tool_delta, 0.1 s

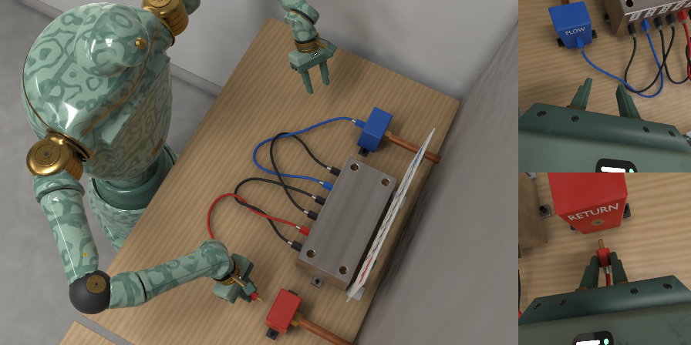R 10 1538 292, 42 88 -22, -46 -1 -89, 21. L 197 1424 856, 28 85 -45, -85 0 -53, 44. Base. Camera 2415, 2 92 38, 100 -2 0

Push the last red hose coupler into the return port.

R508501505500500500479 L500500500 B500500500
